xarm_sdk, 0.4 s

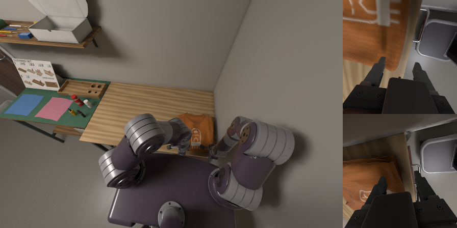R 301 -229 894, 22 4 -98, -98 2 -22, 66. L 299 -25 894, 21 1 -98, -98 1 -21, 66. Base. Camera 10 8 1827, 53 8 -85, 15 -99 0
right.set_servo_cartesian([300.7, -229.2, 894.1, -167.4, 2.6, -90.3])
right.set_gripper_position(595)
left.set_servo_cartesian([299.1, -24.7, 893.9, -168.1, 0.6, -90.4])
left.set_gripper_position(600)
base.move(0.0, 0.0, 0.0)

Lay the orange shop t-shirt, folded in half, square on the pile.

right.set_servo_cartesian([309.2, -229.9, 951.0, -169.0, 2.4, -90.4])
right.set_gripper_position(704)
left.set_servo_cartesian([307.1, -14.0, 951.0, -170.9, 0.5, -90.5])
left.set_gripper_position(708)
base.move(0.0, -0.1, 0.0)
